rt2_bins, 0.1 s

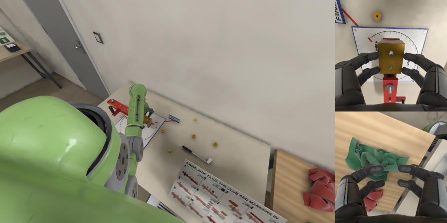R 226 -645 195, 0 0 -100, -31 95 0, 28, tips 18 -22 130, 18 22 130, -18 22 130, -18 -22 130. L 426 420 162, -2 -1 -100, -100 2 2, 49, tips 18 33 136, 18 -32 135, -18 -32 135, -18 32 135. Base. Camera 96 37 868, 52 31 -79, 51 -86 0

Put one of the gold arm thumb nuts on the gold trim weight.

0 128 128 128 128 128 128 198 128 128 128 128 128 128 128 128 128 128 128 128 129 128 131 128 128 128 150 128 128 128 128 127 128 128 127 128 128 130 128 128 128 128
